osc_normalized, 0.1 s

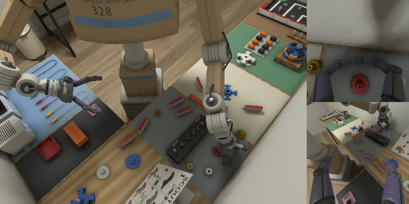R 304 -117 240, -15 82 -55, 98 8 -16, 126, tips 0 -74 146, 0 74 147. L 505 421 25, 29 41 -87, 81 -58 0, 27, tips 0 22 130, 0 -21 130. Base. Camera 728 151 865, -52 -7 -85, 0 100 -8

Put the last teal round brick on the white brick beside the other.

[0.000, 0.000, 0.000, 0.000, 0.000, 0.000, -1.00, 0.000, 0.000, 0.000, 0.000, 0.000, 0.000, -0.001, 0.001, -0.011, 0.001, 0.003, -0.007, 0.57, 0.000, 0.000, 0.000, 0.000, 0.000, 0.000, 0.000, 0.000, 0.000]
